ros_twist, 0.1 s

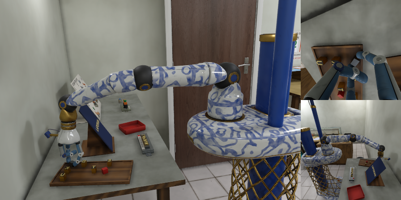R 722 -74 30, 11 9 -99, -73 -67 -14, 36, tips 0 28 103, 21 12 146, -21 12 147. Base. Camera 536 836 523, -18 -95 -27, -98 20 -5

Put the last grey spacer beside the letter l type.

twist: {linear: {x: 0.000, y: 0.000, z: 0.000}, angular: {x: 0.00, y: 0.00, z: 0.00}}
gripper: {position: 0.027}
thumb: {thumb_x: 0.000, thumb_y: 0.000, thumb_z: 0.000}
index: {index_x: 0.000, index_y: 0.000, index_z: 0.000}
middle: {middle_x: 0.000, middle_y: 0.000, middle_z: 0.000}
cmd_vel: {linear: {x: 0.000, y: 0.000}, angular: {z: 0.00}}
